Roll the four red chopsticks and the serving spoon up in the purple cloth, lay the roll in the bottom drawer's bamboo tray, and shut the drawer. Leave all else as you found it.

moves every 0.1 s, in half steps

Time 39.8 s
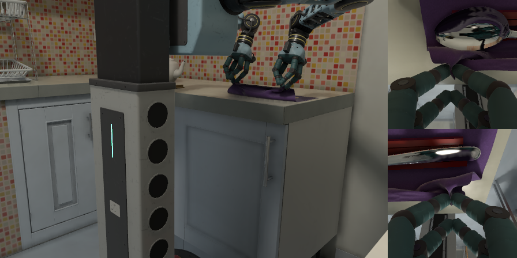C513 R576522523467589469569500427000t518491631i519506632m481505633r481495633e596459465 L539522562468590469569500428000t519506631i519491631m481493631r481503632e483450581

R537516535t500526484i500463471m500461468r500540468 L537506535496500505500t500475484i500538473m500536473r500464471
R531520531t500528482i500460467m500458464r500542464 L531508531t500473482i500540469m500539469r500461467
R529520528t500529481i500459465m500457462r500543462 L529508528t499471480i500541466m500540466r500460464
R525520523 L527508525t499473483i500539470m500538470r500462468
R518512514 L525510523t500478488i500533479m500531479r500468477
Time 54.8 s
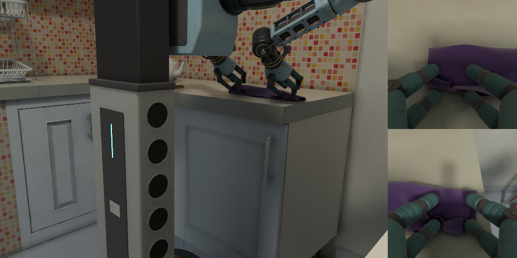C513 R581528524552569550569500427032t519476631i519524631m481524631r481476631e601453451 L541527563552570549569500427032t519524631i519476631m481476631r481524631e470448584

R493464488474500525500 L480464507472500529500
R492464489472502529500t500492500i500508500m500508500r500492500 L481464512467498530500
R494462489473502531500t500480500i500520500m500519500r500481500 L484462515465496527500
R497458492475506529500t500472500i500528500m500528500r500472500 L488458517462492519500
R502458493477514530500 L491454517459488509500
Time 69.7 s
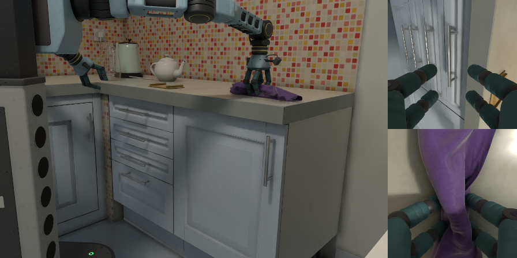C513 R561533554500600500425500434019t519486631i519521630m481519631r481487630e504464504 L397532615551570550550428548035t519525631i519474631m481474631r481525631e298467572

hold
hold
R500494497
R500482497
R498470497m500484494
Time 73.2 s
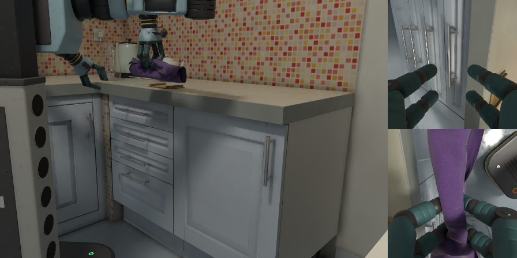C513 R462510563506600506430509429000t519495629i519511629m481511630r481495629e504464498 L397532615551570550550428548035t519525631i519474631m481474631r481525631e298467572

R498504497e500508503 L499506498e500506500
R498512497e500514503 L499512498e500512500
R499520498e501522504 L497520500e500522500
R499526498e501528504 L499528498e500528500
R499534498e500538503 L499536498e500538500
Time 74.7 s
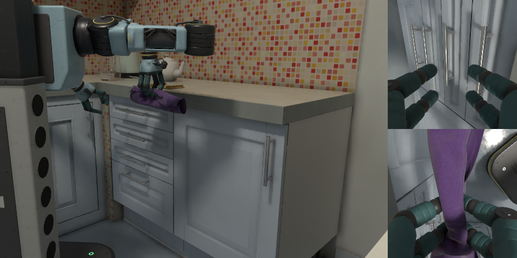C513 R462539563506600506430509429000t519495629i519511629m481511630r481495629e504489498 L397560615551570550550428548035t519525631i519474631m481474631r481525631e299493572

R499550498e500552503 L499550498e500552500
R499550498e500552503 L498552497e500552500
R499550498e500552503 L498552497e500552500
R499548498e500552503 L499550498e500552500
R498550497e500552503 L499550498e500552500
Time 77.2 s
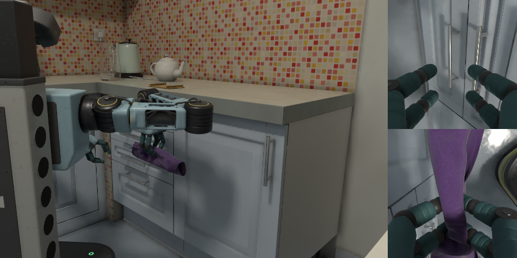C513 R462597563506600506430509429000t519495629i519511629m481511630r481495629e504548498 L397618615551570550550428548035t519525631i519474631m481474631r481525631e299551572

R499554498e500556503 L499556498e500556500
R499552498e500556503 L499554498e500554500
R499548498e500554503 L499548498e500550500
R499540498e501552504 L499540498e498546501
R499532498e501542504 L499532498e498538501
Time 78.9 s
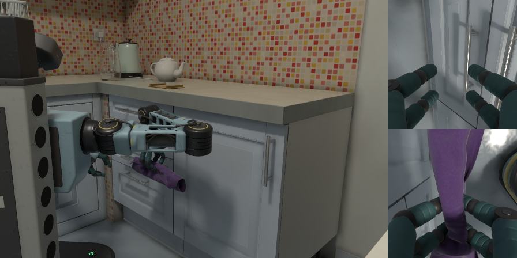C513 R462613563506600506430509429000t519495629i519511629m481511630r481495629e504565498 L397634615551570550550428548035t519525631i519474631m481474631r481525631e299568572

R500556500e500554503 L500556500e500558500
R499566498e500560503 L500566500e500566500
R499566498e500560503 L497568500e500566500
R499562498e500558503 L497562500e500562500
R499556498e500556503 L497558500e500558500
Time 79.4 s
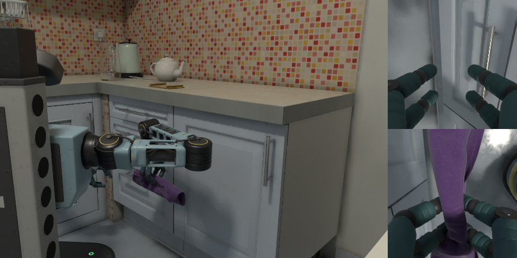C513 R462627563506600506430509429000t519495629i519511629m481511630r481495629e504578498 L397648615551570550550428548035t519525631i519474631m481474631r481525631e299581572

R499550498e500556503 L500550500e500554500
R499536498e501550504 L500538500e500544500
R500518500 Le497526500
L499506498
hold
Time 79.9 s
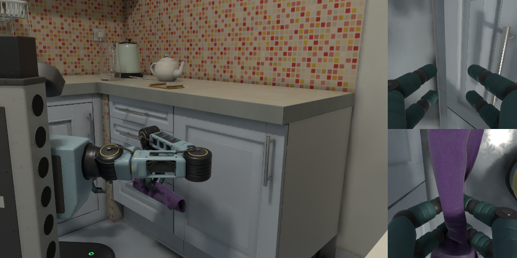C513 R462633563506600506430509429000t519495629i519511629m481511630r481495629e504586498 L397654615551570550550428548035t519525631i519474631m481474631r481525631e298589572

R497500500
hold
hold
hold
L512494509
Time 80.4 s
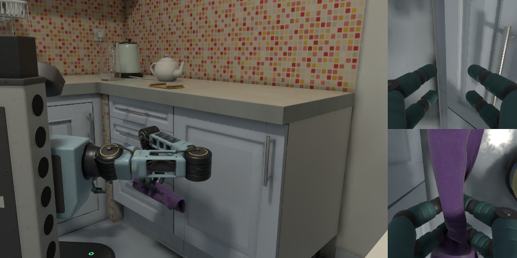C513 R462633563506600506430509429000t519495629i519511629m481511630r481495629e504586499 L397654615551570550550428548035t519525631i519474631m481474631r481525631e298589572

L527488519
L551476537500498497500
L568468549e575482516
L578464559
L580464559502498499500
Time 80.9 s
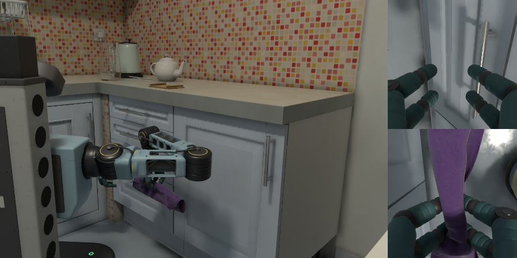C513 R462633563506600506430509429000t519495629i519511629m481511630r481495629e504586499 L409649624551570550549428549035t519525631i519474631m481474631r481525631e310586575

L569474551
L554484542
L540500532
L531510527
L524518522
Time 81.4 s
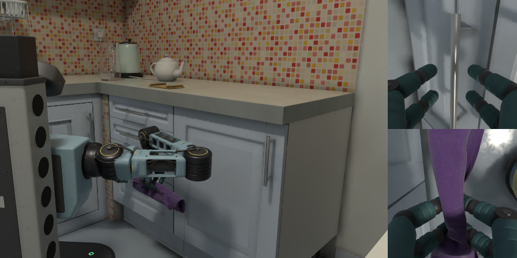C513 R462633563506600506430509429000t519495629i519511629m481511630r481495629e504586499 L420648632551569551549428549035t519525631i519474631m481474631r481525631e324587575

L520522520
L517524519
L516522518
L511514512
hold
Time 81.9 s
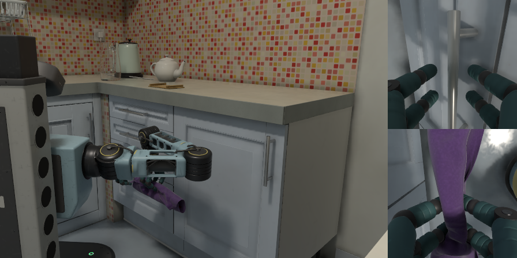C513 R462633563506600506430509429000t519495629i519511629m481511630r481495629e504586499 L424653636551569551549428549035t519525631i519474631m481474631r481525631e331591574

hold
Lt500495500i500505500m500505500r500495500
hold
Lt500495500i500505500m500505500r500495500
Lt500495500i500505500m500505500r500495500
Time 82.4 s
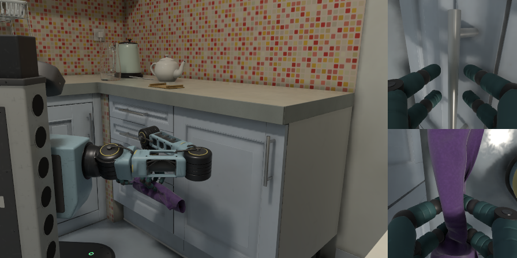C513 R462633563506600506430509429000t519495629i519511629m481511630r481495629e504586499 L424653636551569551549428549025t519520631i519479631m481479631r481521631e331592574

Lt500495500i500505500m500505500r500495500
Lt500495500i500505500m500505500r500495500
Lt500495500i500505500m500505500r500495500
Lt500495500i500505500m500505500r500495500
Lt500495500i500505500m500505500r500495500
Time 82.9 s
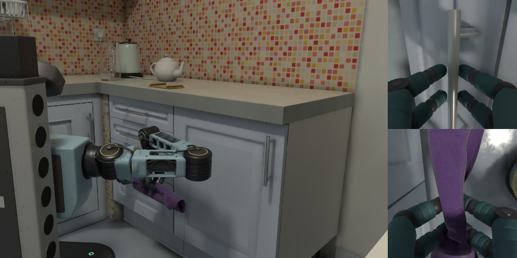C513 R462633563506600506430509429000t519495629i519511629m481511630r481495629e504586499 L424653636551569551549428549010t519512631i519486631m481486631r481513631e331592574

Lt500495500i500505500m500505500r500495500
Lt500501500i500505500m500505500r500495500
Li500506500m500505500r500499500
Lt500493497i500509496m500509496r500491496
Lt500481491i500524486m500524486r500474485
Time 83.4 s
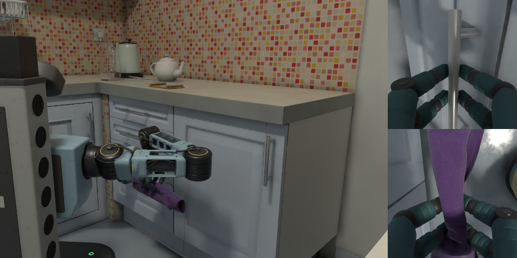C513 R462633563506600506430509429000t519495629i519511629m481511630r481495629e504586499 L424653636551569551549428549003t519511631i519492631m481492631r481510631e331592574

Lt500472484i500536473m500536473r500462472
Lt500472482i500537469m500537469r500461468
Lt500474483i500536470m500536470r500463470
Lt500477485i500532473m500532473r500466473
Lt500480487i500529476m500529476
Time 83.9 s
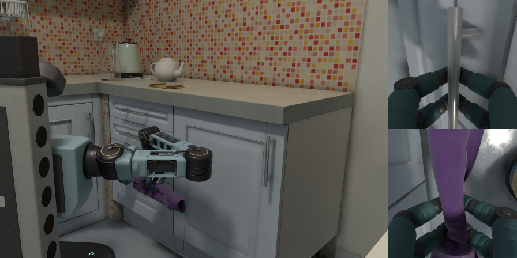C513 R462633563506600506430508429000t519495629i519511629m481511630r481495629e504586498 L425655637551569551549428549000t519503627i519499627m481499627r481503628e332593573

Li500529475r500468474
hold
hold
hold
hold
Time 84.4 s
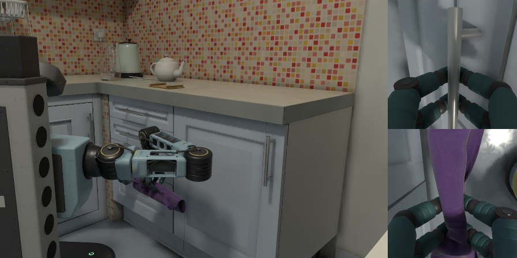C513 R462633563506600506430508429000t519495629i519511629m481511630r481495629e504586498 L425655637551569551549428549000t519503628i519499627m481499627r481503628e332593573

L481480482
L472476473500498500500
L464474462
L460474460
L456474456
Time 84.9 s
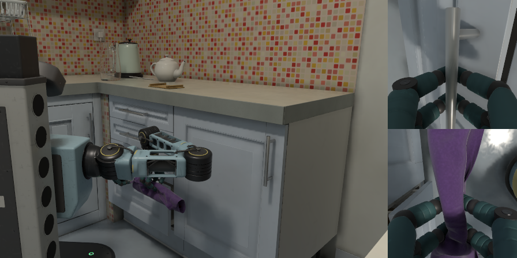C513 R462633563506600506430509429000t519495629i519511629m481511630r481495629e504586499 L419654632550570551549428550000t518502627i519497628m481496628r481501627e326591574

L450476450m500532474r500470475e436476506
L436476436500500500500
L422480421498500501500t500481487i500535471m500536470
L414482410
R497496500 L410484405500500503500t500500501i500511495m500512494r500494497
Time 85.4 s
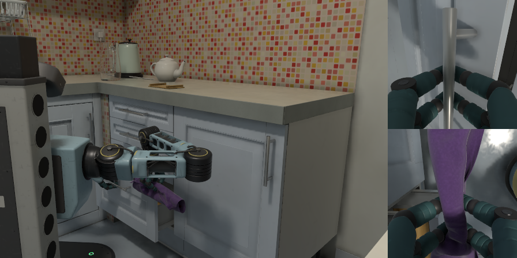C513 R462633563506600506430509429000t519495629i519511629m481511630r481495629e504586498 L405654617550570551549429550000t518501627i519493630m481492631r481501627e309589575

R490492510502500496500 L410484405498502504500t500490494i500526483m500527482r500480487e406484479
R478486524505500494500 L411488407t500481487i500539469m500540468r500468474e409484473
R461478545508500491500 L419488413i500539468m500541467r500468473e421484472
R449470562512500489500e486448594 L428488422497500502500
R440466573515500486500 L440490435
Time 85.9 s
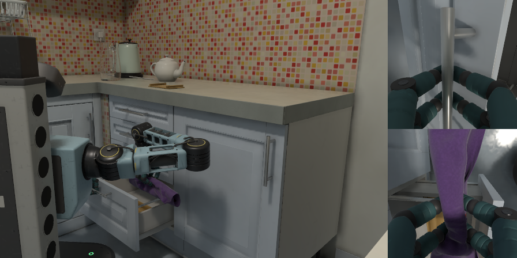C513 R455630571511599511431516430000t519494629i519510629m481511630r481495629e503581509 L387653600549571550550430551000t518501627i519492631m481491631r481500627e290587569

R439464574515500486500i500489496 L448490442497500502500
R446470561514500489500 L454490447
R460476546511500492500 L456490448498500504500
R475484527m500487495 L460490450
Ri500489495r500510495 L463490455
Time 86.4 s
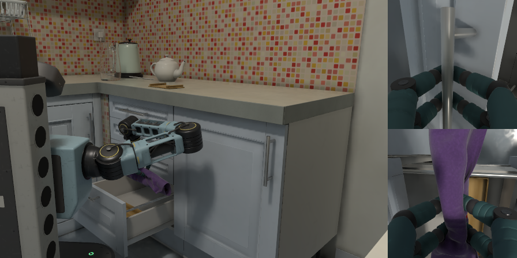C513 R446625583519597518432526431000t519494629i519510629m481511630r481495629e497571526 L377653590548572550550431552000t518501627i519492631m481491631r481500627e280588564

Rt500508497 L476490468
Rm500487494 Lr500470474
hold
Rr500511495
Ri500488495 L501490492498500501500
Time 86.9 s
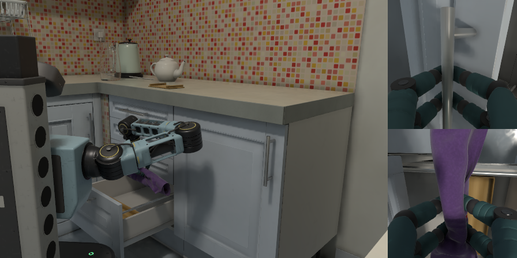C513 R446625583519597518432526431000t519495630i519511629m481510630r481495629e497571527 L375653588548572549550431552000t518501627i519492631m481491631r481500627e276588561

hold
hold
Rt500508496
R502496499
R503496498
hold
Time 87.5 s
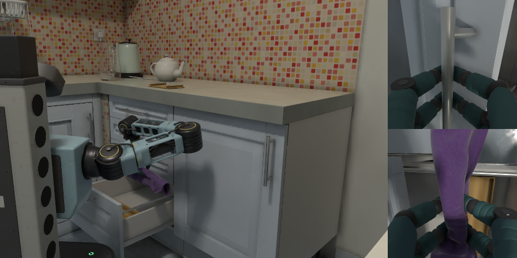C513 R447625583518597518432526431000t519495630i519511629m481511630r481495629e497571527 L375653588548572549550431552000t518501627i519492631m481491631r481500627e276588561

hold
hold
hold
R487502510
R473506523
R452512542500500503500
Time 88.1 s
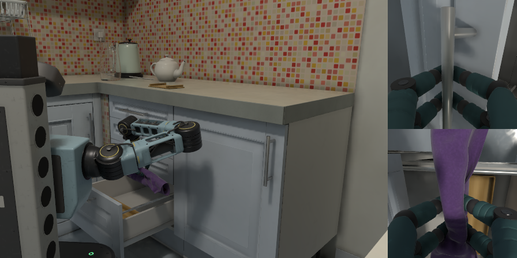C513 R445625585519597518432526431000t519495630i519511629m481511630r481495629e496571529 L375653588548572549550431552000t518501627i519492631m481491631r481500627e276588561

R435516557498500504500
R421522571496500505500
R411524581496500505500e419486595
R406526584498500507500
R404528586498500507500
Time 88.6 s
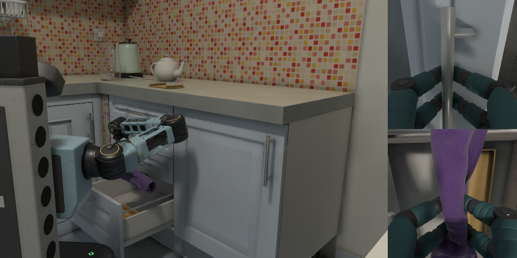C513 R429630600516598514431521431000t519495630i519511629m481511630r481495629e482568547 L375653588548572549550431552000t518501627i519492631m481491631r481500627e276588561

R407538583498500507500
R411550578498500507500
R422568569499500506500
R435586557
R455602540
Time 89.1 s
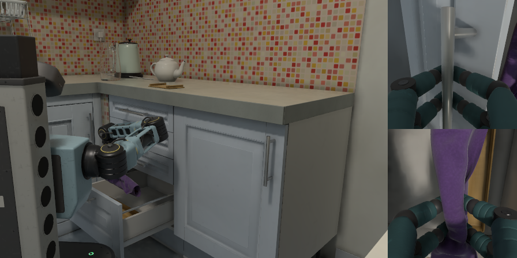C513 R411643616513599511430517430000t519495630i519511629m481511630r481495629e462574562 L375653588548572549550431552000t518501627i519492631m481491631r481500627e276588561

R470614523
R486620511
R494622502
R499612498
R500596497
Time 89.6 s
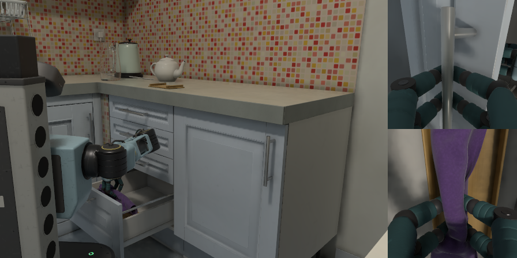C513 R407668620512599511430517430000t519495630i519511629m481511630r481495629e454587566 L375653588548572549550431552000t518501627i519492631m481491631r481500627e276588561

R502574499
R503554498
R502540499
R502534499
R502532499e484514502
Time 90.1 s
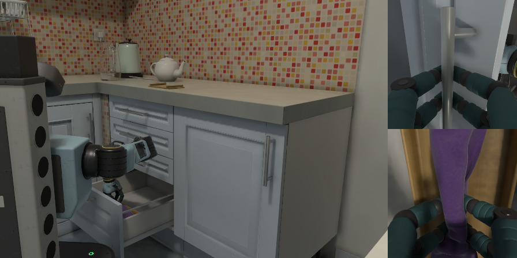C513 R407681620512599512430517430000t519495630i519511629m481511630r481495629e451595566 L375653588548572549550431552000t518501627i519492631m481491631r481500627e276588561

R503532500e486516501
R503532500
R500530500
R502520499
hold
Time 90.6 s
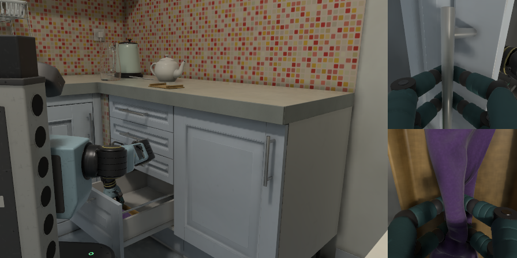C513 R407689620512599512430517430000t519495630i519511629m481511630r481495629e449598566 L375653588548572549550431552000t518501627i519492631m481491631r481500627e276588561

hold
hold
hold
R499496498 Lt500484490i500536473m500537472r500474479
R498494497t500502498i500494497m500492496r500505497 L500488493t500496498i500518490m500519490r500491494
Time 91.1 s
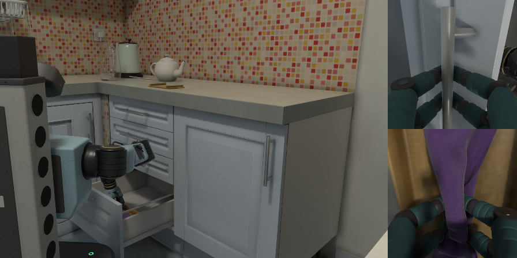C513 R407689620512599512430517430000t519495630i519511629m481511630r481495629e449598566 L375653588548572549550431552000t518501627i519492631m481491631r481500627e276588561

R496494495t500485502i500510501m500509501r500487502 L498488491t500509503i500497500m500498500r500509503
R495494494t500470502i500525502m500525501r500470502 L498486491t500521504i500486500m500486500r500521504
Rt500469501i500529502m500530501r500466502 L498488491t500522503i500483499m500484499r500523503
R498494497t500479499 L496494495i500485498m500486498
R498484497m500511500r500488500 L498498497i500492499m500492498
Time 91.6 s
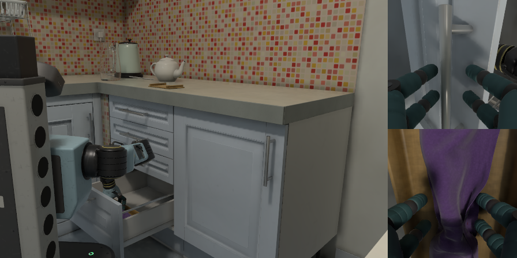C513 R406688619512599512430517430059t519462631i519537631m481538631r481463631e449598566 L375651587548572549551431552034t518524631i519474631m481474631r481523631e276587561

R496468495t500497500 L499498498498500501500i500498500m500498499r500504500
R495452494 L499498498i500502500m500501500
R495446494
R494438492
R491434492
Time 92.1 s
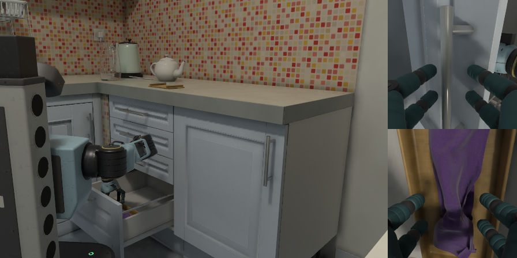C513 R405678618512598513430517430063t519460631i519540631m481540631r481460631e452593566 L374651586548573549551432552034t518525631i519474631m481474631r481525631e275587561

R490420490
R489410488
R492416489
R493432490
R495458494
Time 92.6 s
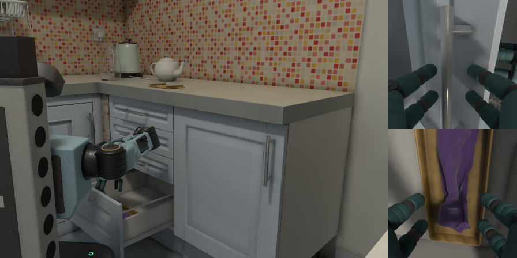C513 R403661616512598513430517430063t519460631i519540631m481540631r481460631e455584565 L374651586548573549551432552034t518525631i519474631m481474631r481525631e275587561

hold
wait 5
R500500500 L502498499
hold
hold
hold
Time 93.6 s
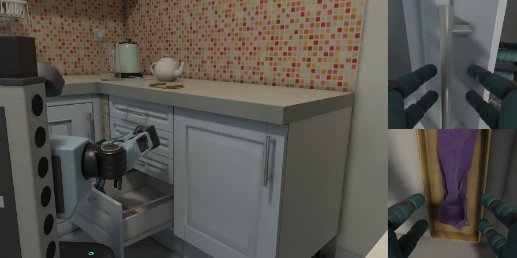C513 R403660616512599512430517430063t519460631i519540631m481540631r481460631e455583565 L374651586548573549551432552034t518525631i519474631m481474631r481525631e276587561

R505484496
R512466493
R520440490
R526420485
R531400481e537446479
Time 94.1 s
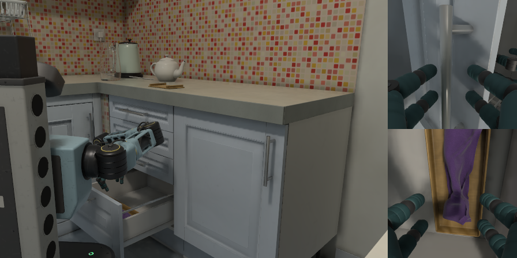C513 R406650614512599513430517430063t519460631i519540631m481540631r481460631e459579564 L374651586548573549551432552034t518525631i519474631m481474631r481525631e276587561

R536390478
R539382475
R541382474
R547386466
R554396456
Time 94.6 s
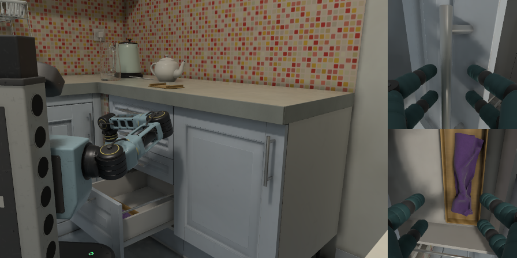C513 R415626608511598513430517431063t519460631i519540631m481540631r481460631e469567557 L374651586548573549551432552034t518525631i519474631m481474631r481525631e276587561

R566412442497500500500
R575430430 L504500502
R582452420 L514500512
R585468413 L527500525502500499500e531494521
R585480407 L544500544
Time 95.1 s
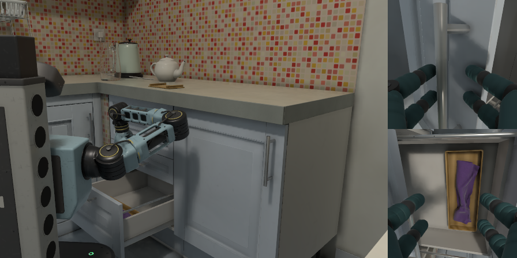C513 R431613592511599513430517430063t519460631i519540631m481540631r481460631e485564542 L377651589548573549551431552032t518522630i519474631m481474631r481521630e277587562

R587488406 L561504564503500498500t500503501r500504501
R588490405 L574506577503500498500t500505501r500506501
R588490408 L580506582503500498500t500506502r500507502
R582490413 L581504584503500498500t500506502r500507502e583504537
R572492420 L583504585505500496500t500506502r500507502e585500533
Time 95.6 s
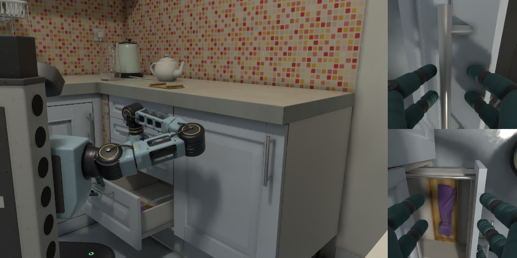C513 R449611573511599513430517430063t519460631i519540631m481540631r481460631e500572520 L393652605550571550550430551034t518524631i519474631m481474631r481524631e292587570

R559492435 L581502584r500507501
R544494452 L581502584505500496500r500506501
R527496472 L580502582505500496500
L579502581505500496500
L574502577505500496500r500505501
